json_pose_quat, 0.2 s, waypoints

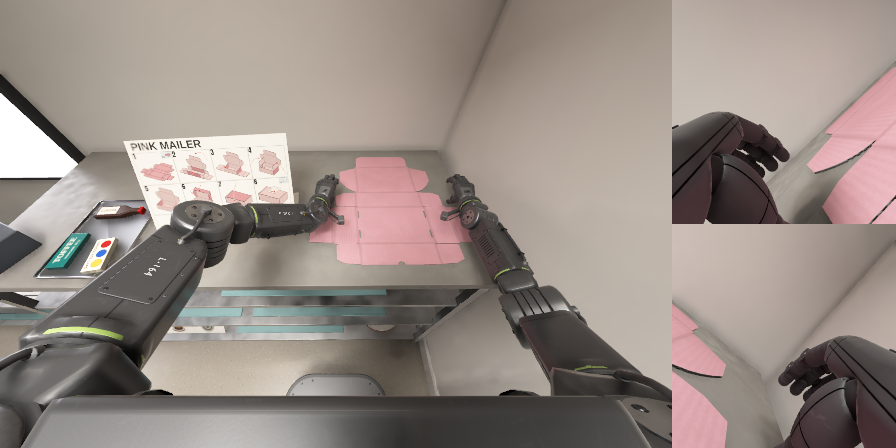R 714 -403 895, 66 -6 -75, 75 -6 66, 58, tips 12 5 105, 18 76 106, 3 76 105, -10 76 102, -24 78 91. L 710 8 895, 62 -16 -77, -74 19 -64, 59, tips 12 -4 104, 18 -76 106, 3 -76 105, -10 -76 102, -24 -78 91. Base. Head 0 52. Camera 129 -1 1450, 62 0 -79, 0 -100 0
{"right": {"position": [0.714, -0.403, 0.895], "rotation": [0.261, 0.687, 0.635, 0.239], "gripper": 0.058, "thumb": [0.012, 0.005, 0.105], "index": [0.018, 0.076, 0.106], "middle": [0.003, 0.076, 0.105], "ring": [-0.010, 0.076, 0.102], "little": [-0.024, 0.078, 0.091]}, "left": {"position": [0.710, 0.008, 0.895], "rotation": [0.209, -0.576, 0.743, -0.269], "gripper": 0.059, "thumb": [0.012, -0.004, 0.104], "index": [0.018, -0.076, 0.106], "middle": [0.003, -0.076, 0.105], "ring": [-0.010, -0.076, 0.102], "little": [-0.024, -0.078, 0.091]}, "base": [0.000, 0.000, 0.000], "head": [0.001, 0.902]}

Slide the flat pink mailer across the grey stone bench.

{"right": {"position": [0.707, -0.395, 0.893], "rotation": [0.263, 0.686, 0.634, 0.242], "gripper": 0.069, "thumb": [0.013, -0.007, 0.103], "middle": [0.003, 0.075, 0.105]}, "left": {"position": [0.703, 0.001, 0.895], "rotation": [0.211, -0.575, 0.742, -0.271], "gripper": 0.067, "thumb": [0.013, 0.004, 0.104], "middle": [0.003, -0.075, 0.105]}}
